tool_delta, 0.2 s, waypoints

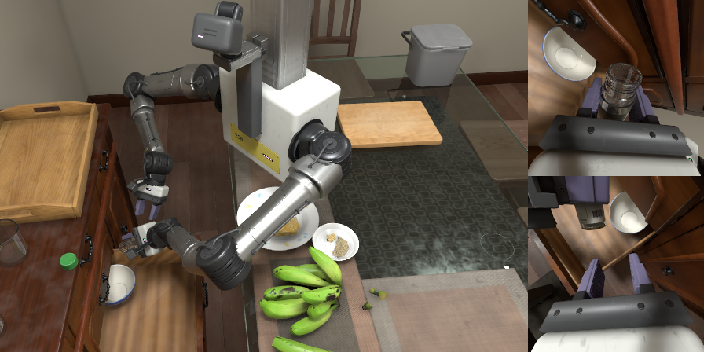R -375 1136 958, -24 77 -59, -94 -3 34, 42. L -401 1139 835, -83 54 16, -31 -68 66, 42. Base. Camera 1391, 1 71 71, 100 -1 0

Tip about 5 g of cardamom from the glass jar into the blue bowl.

R500500501500499500501 L470481527500492487490 B499500500
